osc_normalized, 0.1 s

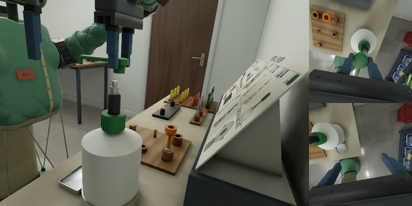R 622 -412 357, 0 0 -100, 0 -100 0, 110. L 708 -219 344, -1 1 -100, -4 -100 -1, 38. Camera 928 -582 394, -32 90 -31, 93 36 10

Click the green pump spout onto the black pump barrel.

[0.001, 0.000, -0.001, 0.000, 0.000, 0.000, -1.00, -0.004, -0.015, 0.000, 0.000, 0.000, 0.000, 0.99]
